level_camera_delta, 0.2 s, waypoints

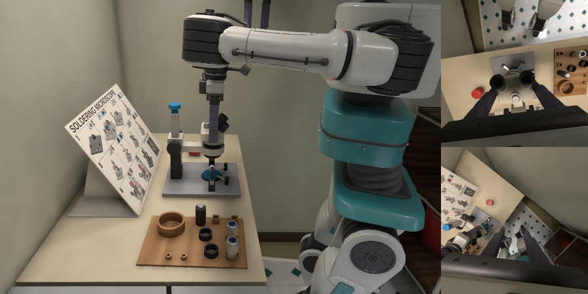R 122 101 1082, 0 100 0, 87 0 49, 53. L -12 356 847, -2 100 0, 3 0 -100, 92. Base. Camera 535, 1 43 90, 100 -3 0

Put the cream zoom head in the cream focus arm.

R501500500 L500503500500500500490
